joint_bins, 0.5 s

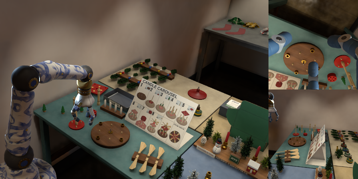R joints 19 5 16 109 -2 67 -79, 432 -25 1037, -1 -1 -100, 21 98 -1, 58, tips 0 -44 147, 29 17 147, -29 17 147. Torso joints 492. Base. Camera -489 -816 1937, 75 43 -51, 54 -84 9

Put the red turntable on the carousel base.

87 180 140 74 108 134 210 66 128 134 128 127 128 128 129 128 128 128 128 128 128
